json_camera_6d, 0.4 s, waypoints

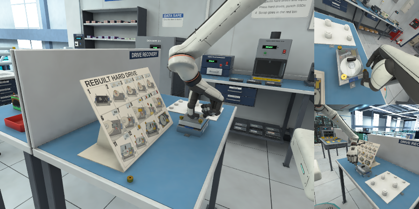R 186 60 798, -5 91 40, 93 -11 35, 7, tips 24 46 154, 25 88 157, 9 61 105, -14 57 94, -30 56 84. Base. Camera 369, 4 -95 -31
{"arm": {"position": [0.186, 0.060, 0.798], "rotation": [-0.364, -0.391, 0.845, 0.930, -0.107, 0.352], "gripper": 0.007, "thumb": [0.024, 0.046, 0.154], "index": [0.025, 0.088, 0.157], "middle": [0.009, 0.061, 0.105], "ring": [-0.014, 0.057, 0.094], "little": [-0.030, 0.056, 0.084]}, "base": [0.000, 0.000, 0.000]}

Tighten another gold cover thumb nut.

{"arm": {"position": [0.188, 0.062, 0.799], "rotation": [-0.916, -0.191, 0.353, 0.397, -0.300, 0.868], "gripper": 0.008, "thumb": [0.024, 0.046, 0.154], "index": [0.024, 0.088, 0.157], "middle": [0.008, 0.062, 0.105], "ring": [-0.014, 0.057, 0.093], "little": [-0.030, 0.056, 0.085]}, "base": [0.000, 0.000, 0.000]}
